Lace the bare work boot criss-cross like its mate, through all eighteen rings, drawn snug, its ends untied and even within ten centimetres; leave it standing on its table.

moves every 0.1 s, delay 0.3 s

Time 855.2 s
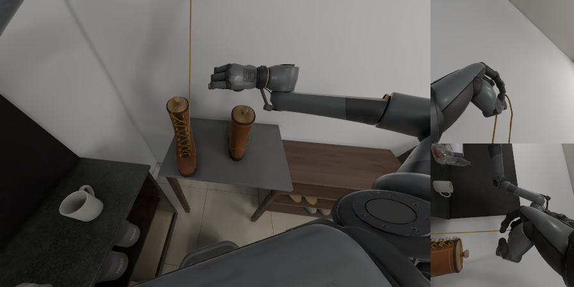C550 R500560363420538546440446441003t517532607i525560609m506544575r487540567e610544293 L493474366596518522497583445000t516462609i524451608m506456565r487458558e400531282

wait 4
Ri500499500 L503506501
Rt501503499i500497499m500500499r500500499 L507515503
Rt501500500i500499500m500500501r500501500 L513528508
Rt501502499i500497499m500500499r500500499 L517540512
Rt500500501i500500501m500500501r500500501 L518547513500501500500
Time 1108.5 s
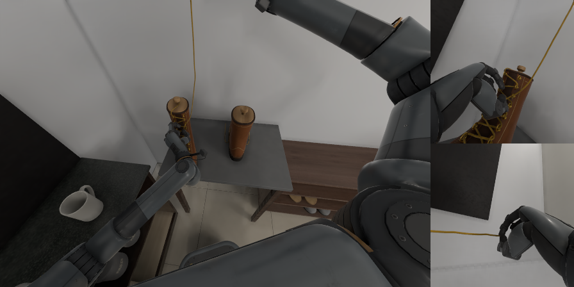C549 R486487367412504548455455423000t517540608i524550609m506545565r487542558e594530308 L462611366509522597581556480003t517468608i525440609m506456575r487460567e416616248

R500491500 L485498478e483496482
R500495499 L487498484
L492499491
L496500496
hold
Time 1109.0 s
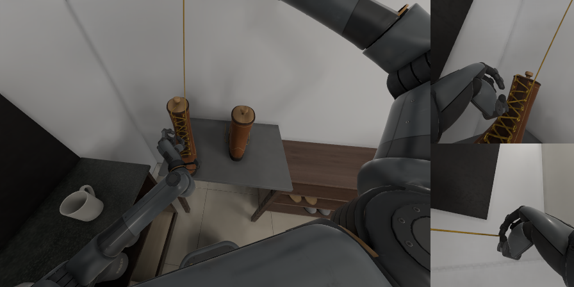C549 R486481367413505548455455423000t517540608i524550609m506545565r487542558e592527309 L457610354509522597581556480003t517468608i525440609m506457575r487460567e409615239

R500500500
hold
hold
R500498500
R500496500
R500496499
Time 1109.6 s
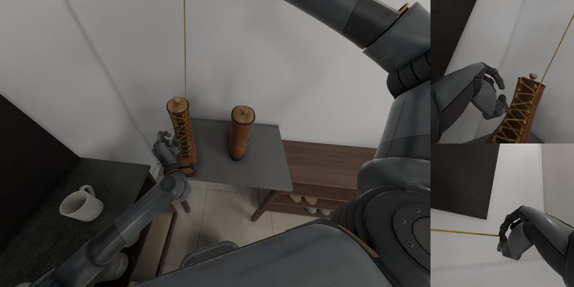C549 R486480367413505548455455423000t517540608i524550609m506545565r487542558e592527309 L455610352509522597581556480003t517468608i525440609m506457575r487460567e407615236

R500495499
R500500499
hold
hold
hold
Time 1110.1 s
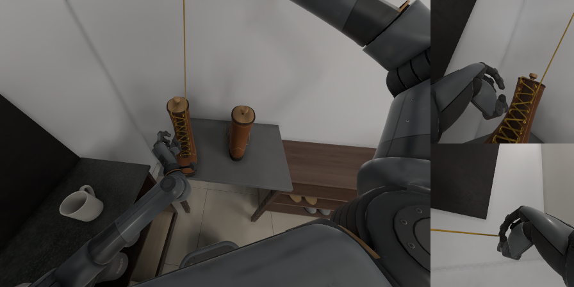C550 R486479367413505548455455423000t517540608i524550609m506545565r487542558e591527309 L455610352509522597581556480003t517468608i525440609m506457575r487460567e407615236

R500500500
hold
R501501500
R505507501500500499500 L502497501501502499500
R509515503500500498500 L504493502502504497500
R515527507500500497500 L506487504503506495500
R520537510499499497500 L508483506505508493500
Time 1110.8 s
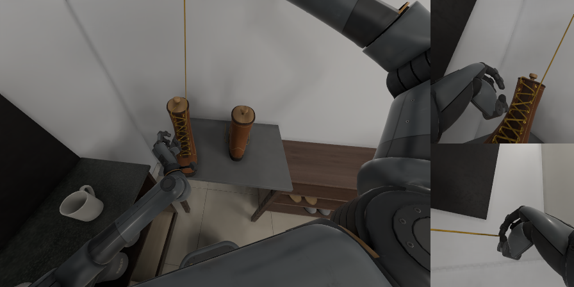C549 R486480367412505548455455423000t517540608i524550609m506545565r487542558e592527309 L455610352510521597581556480003t517468608i525440609m506457575r487460567e407615237

R521544510499499497500 L510481507505510492500
R518547509499500496500 L510480508505510492500
R508549506499500496500 L510479507505511491500
R497549503499500496500e506508496 L510480507505511491500
R489550501499500496500 L510480508505511491500
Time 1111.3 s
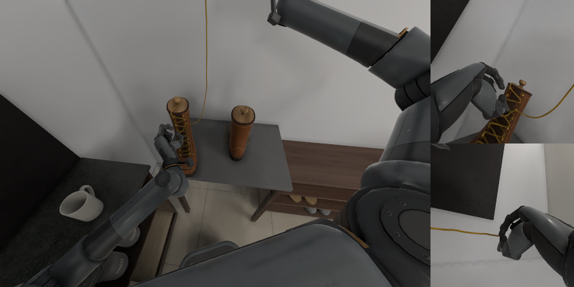C549 R496499371413510548453456423000t517540608i524550609m506545565r487542558e598532306 L460601355526512596583548472003t517468608i525440609m506457575r487460567e405613238

R484550499499499496500 L510480508504511491500
R483550498499499496500 L510480508504511491500
R484546498500500496500 L511480508504511491500
R486540498500500497500 L511479508504512492500
R487533498 L511479507503512492500
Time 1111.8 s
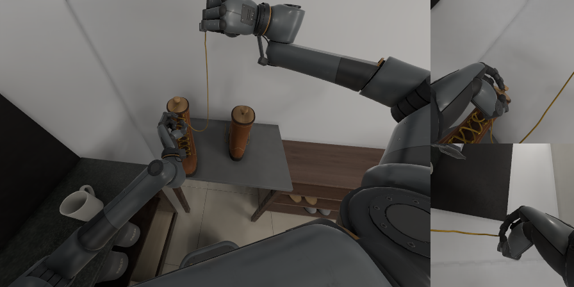C549 R492526372413517547450458424000t517540608i524550609m506545565r487542558e601539304 L466589359546498589583536458003t517468608i525440609m506457575r487460567e404611243

R488527498 L510480507503511492500
R490521498 L509482507503510492500
R493514498 L508487506501508494500
R495509498 L505491503501505496500
R497504499 L502495501501503498500
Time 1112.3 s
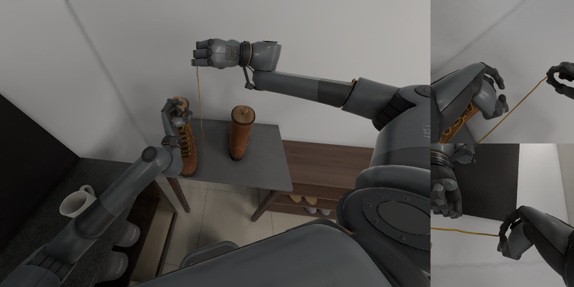C549 R485545372414520547449460424000t517540608i524550609m506545565r487542558e599546307 L473578363562484577578526443003t517468608i525440609m506457575r487460567e403608248

hold
R500500500
L500500500
hold
hold
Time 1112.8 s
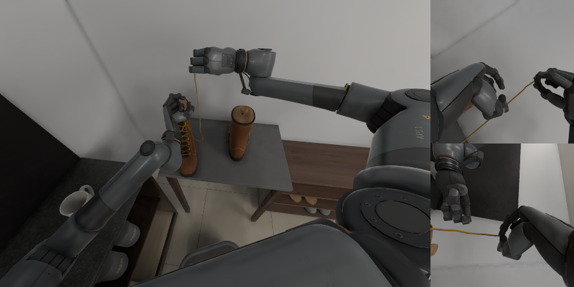C549 R483549371414520547449460424000t517540608i524550609m506545565r487542558e598549308 L475574364566479572575523438003t517468608i525440609m506457575r487460567e403607251

hold
hold
hold
hold
hold
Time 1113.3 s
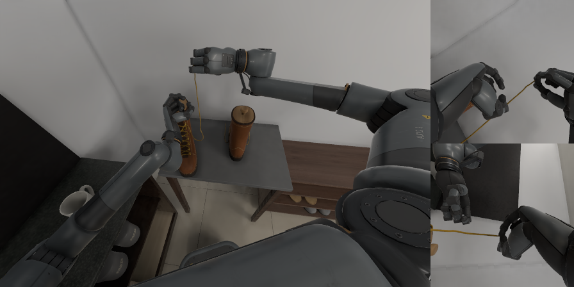C549 R483549371414520547449460424000t517540608i524550609m506545565r487542558e598549308 L475574364566479572575523438003t517468608i525440609m506457575r487460567e403607251

L504498503
L508497507
L513496511
L515495513
L514495513
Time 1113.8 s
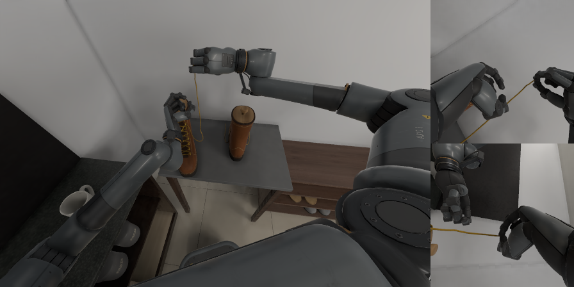C549 R483549371414520547449460424000t517540608i524550609m506545565r487542558e598549308 L476574365566479572575523438003t517468608i525440609m506457575r487460567e404607252

L512496511
L507498507
L503499504
L502499502500499500500
hold
